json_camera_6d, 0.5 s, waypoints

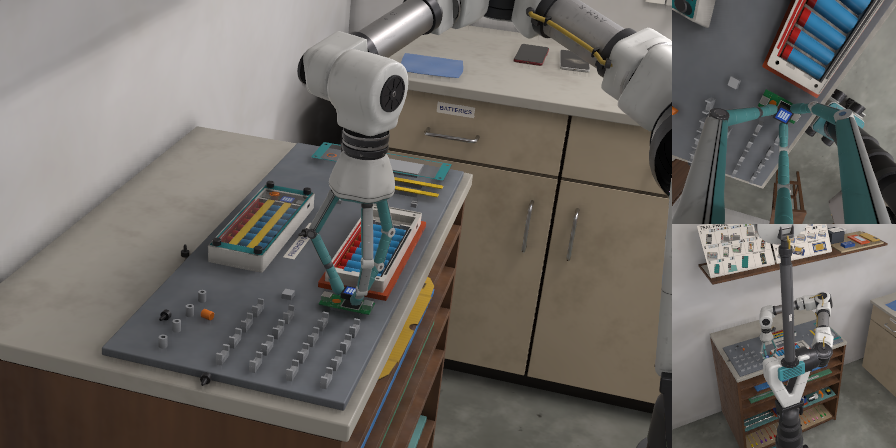R 23 90 1467, -7 90 43, 95 19 -25, 24, tips 0 -18 199, 16 9 199, -17 9 199. Base. Camera 757, 7 -90 -43
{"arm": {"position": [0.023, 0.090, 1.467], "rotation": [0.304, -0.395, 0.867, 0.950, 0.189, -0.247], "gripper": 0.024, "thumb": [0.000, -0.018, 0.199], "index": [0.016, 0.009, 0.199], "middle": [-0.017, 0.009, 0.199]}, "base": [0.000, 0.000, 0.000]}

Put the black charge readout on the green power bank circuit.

{"arm": {"position": [0.023, 0.098, 1.474], "rotation": [0.288, -0.399, 0.870, 0.955, 0.183, -0.232], "gripper": 0.010, "thumb": [0.000, -0.017, 0.199], "index": [0.011, 0.008, 0.198], "middle": [-0.011, 0.007, 0.198]}, "base": [0.000, 0.000, 0.000]}
